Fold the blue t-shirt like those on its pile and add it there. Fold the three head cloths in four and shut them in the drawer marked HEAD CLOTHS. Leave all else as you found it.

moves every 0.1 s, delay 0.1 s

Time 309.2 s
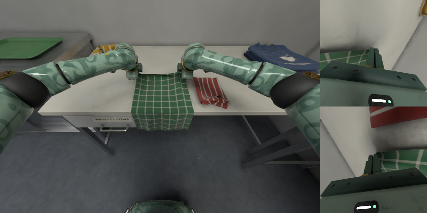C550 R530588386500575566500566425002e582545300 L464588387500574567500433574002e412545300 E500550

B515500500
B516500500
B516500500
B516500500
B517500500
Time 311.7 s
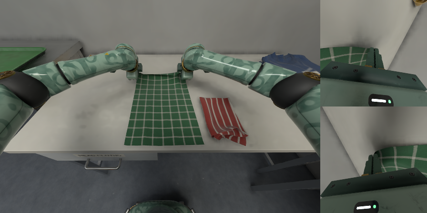C550 R530588386500574567500567426002e582545300 L464588387500574567500433574002e412545300 E500550

B510500500
B508500500
B507500500
B506500500
B505500500
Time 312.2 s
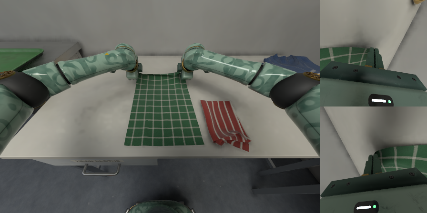C550 R530588386500574567500567426002e582546300 L464588387500574567500433574002e412545300 E500550

B504500500
hold
hold
hold
hold
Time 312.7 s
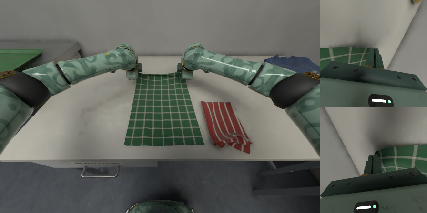C550 R530588386500574567500567426002e582546300 L464588387500574567500433574002e412545300 E500550

hold
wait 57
R500492497 L500492497
R500484495 L500483494
R501474490 L501474490
R501470485 L501470485
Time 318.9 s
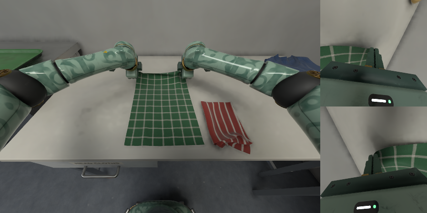C550 R530584385500574567500567426002e584543299 L464584385500574567500433574002e411542299 E500550

R501470480 L501469480
R501472477 L501472476
R502476472 L501477472
R502481470 L501481470
R501487473 L501487474
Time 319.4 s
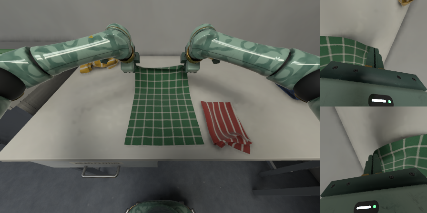C550 R530570373500574567500567426002e592536296 L465570373500574567500433574002e404534296 E500550

R501493480 L501492480
R501497489 L501498489
hold
hold
hold
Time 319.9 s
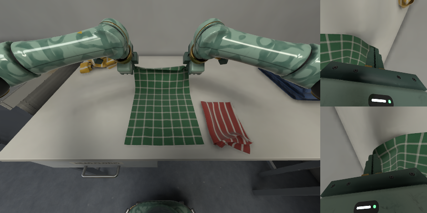C550 R531567366500574567500567426002e594534295 L465567366500574567500433574002e402533295 E500550

hold
L500499499
B497500500
B487500500
B473500500
B459500500
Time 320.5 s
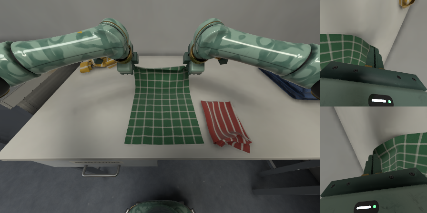C551 R531568366500575567500567425002e594534292 L465568366500575567500433575002e402533292 E500550

B449499499
B443499499
B440500500
B441500500
B447500499
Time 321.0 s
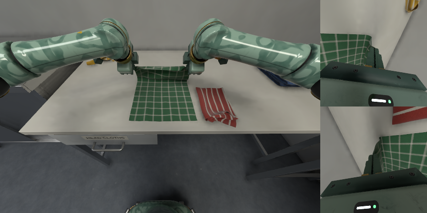C550 R531567366500574567500567426002e594534292 L465567366500574567500433574002e402533292 E500550

B457500499
B469500500
B483500500
hold
hold
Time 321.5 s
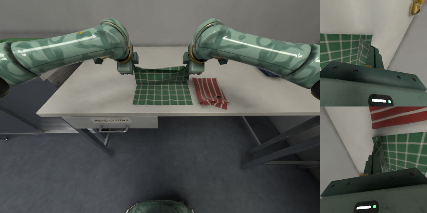C550 R531567366500574567500567426002e594534295 L465567366500574567500433574002e402533296 E500550

hold
hold
hold
hold
hold
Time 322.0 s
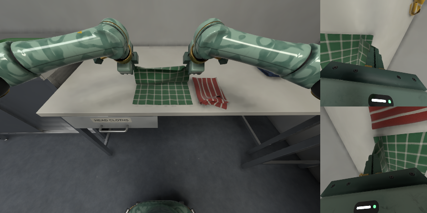C550 R531567366500574567500567426002e594534295 L465567366500574567500433574002e402533296 E500550

hold
hold
hold
R500503495 L500503495
R500508490 L500508490
R500514485501500500500 L500514484501500500500
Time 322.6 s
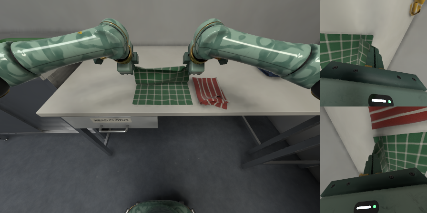C550 R531568365500574567500567426002e595535294 L465568365500574567500433574002e401534295 E500550

R500517481 L500518481
R500519480501500500500 L500520480501500500500
R501521480 L500520480
R501522481501500499500 L500522480501500500500
R500522481 L500522481
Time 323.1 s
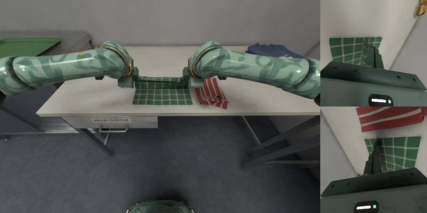C550 R531578355500573568500568427002e599540292 L465578355500573568500432573002e397539293 E500550

R500522482501500500500 L500523482
R500522483 L500521483501500500500
R500518486 L500518486
R500513490 L500513490
L500507495
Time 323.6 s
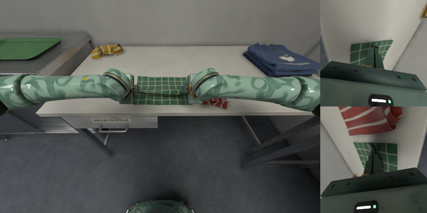C550 R531589347500572569500569428002e601546290 L465590347500572569500431572002e395545292 E500550

R501502498
hold
R500499499501500500500
hold
hold
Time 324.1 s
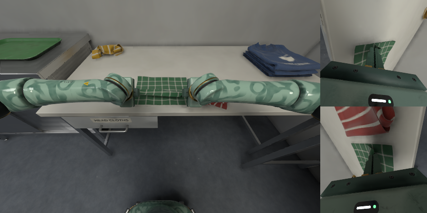C550 R531591346500572570500570428002e601547290 L465591346500572569500431572002e395545292 E500550

R500501497 L500500497
R500503494 L500502494501500500500
R501505491 L500505490501499501500
R501506489 L500506488
R500505490 L500505490
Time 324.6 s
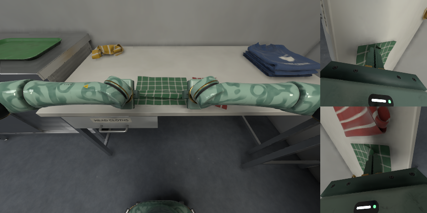C550 R531592343500572570500570428002e602548290 L465592343499572570500430572002e395546291 E500550

R500503492 L500503493
R500501496 L500501496
hold
hold
R499500500500499499500 L500499497
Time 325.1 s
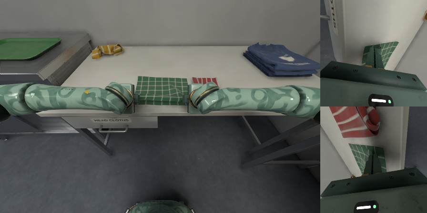C550 R531594341500572570500570428002e602549289 L465594341499572570500430572002e395547291 E500550

R499500501 L500499495
R500499501 L499500494
R500499501 L500500494500501499500
R500499501 L500500496
L500499498500500500500
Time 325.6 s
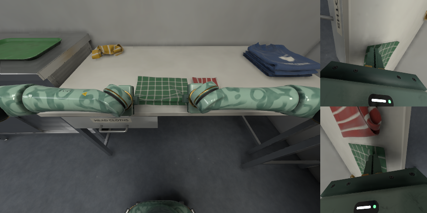C550 R531594342500572570501570428002e601549290 L465594338500572570500430572002e394547291 E500550

hold
hold
R500499499499500500524 L500500500500500500524
hold
L500499499
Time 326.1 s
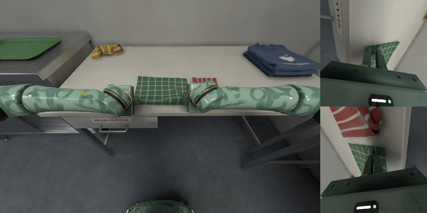C550 R531594342500573569501569427026e601548290 L465594338500572569500431572026e394547291 E500550

L500499499
hold
hold
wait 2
R500499493 L500499495
R500498485 L500498491499500500500
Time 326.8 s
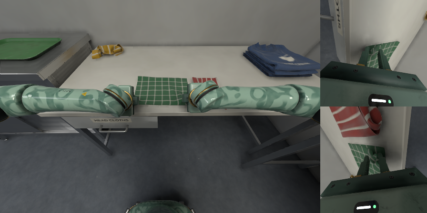C550 R531594341500573569501569428026e602548289 L465594337500572569500431572026e394547291 E500550

R501495477498500501500 L500495484498500500500
R501491472497501501500 L500491479496500500500
R500486472495501500500 L501485477494500500500e500482502
R500481475493500499500e500477502 L501480477493500500500
R501476480492500500500 L499476481492500500500
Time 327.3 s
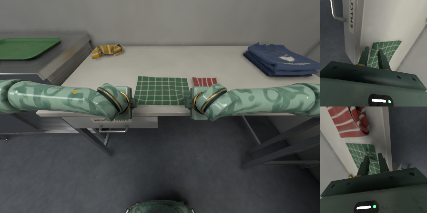C550 R531588328499577564500564423026e603543289 L465588327500577564500436577026e393541291 E500550

R502472483491500500500 L496472486491500500500
R505471487491500500500 L493471491492500501500
R508470491492500499500 L491470494492500500500
R511470495493500499500 L489470495493500500500
R513471497493500500500 L488471495494500500500
